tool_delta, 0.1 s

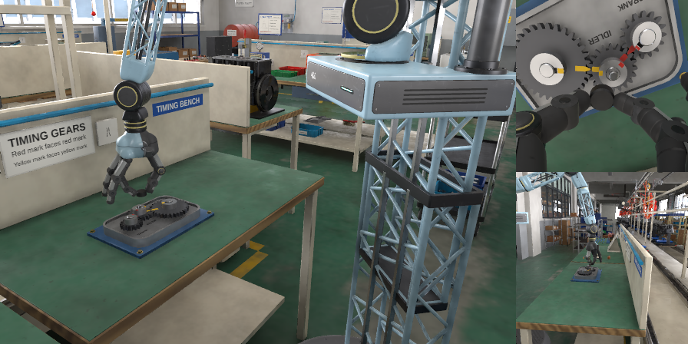R -338 478 1125, 0 100 0, -86 0 -51, 25, tips 0 -25 175, 30 94 176, 0 23 178, -30 95 177. Camera 1416, 1 35 94, 100 -2 0

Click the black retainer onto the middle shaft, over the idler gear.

R516513513500500500485t500507498m500488496r500500500
